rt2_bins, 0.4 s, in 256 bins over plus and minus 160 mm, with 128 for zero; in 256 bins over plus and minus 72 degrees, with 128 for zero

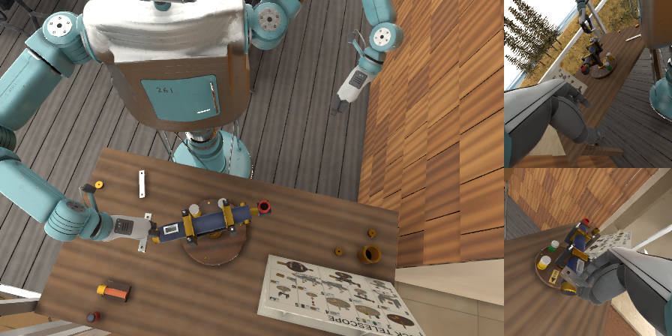R 482 -130 253, 0 0 -100, 19 98 0, 13, tips 15 32 124, 24 59 126, 7 60 125. L 171 460 305, 0 0 -100, -77 64 0, 33, tips 15 -14 124, 15 -80 125, 6 -44 74. Base. Camera 640 125 1122, -34 6 -94, 10 99 2

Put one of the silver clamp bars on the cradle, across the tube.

0 120 192 144 128 127 154 255 128 128 128 128 128 128 128 128 128 128 128 128 128 128 128 166 128 128 128 128 128 128 128 128 128 128 128 128
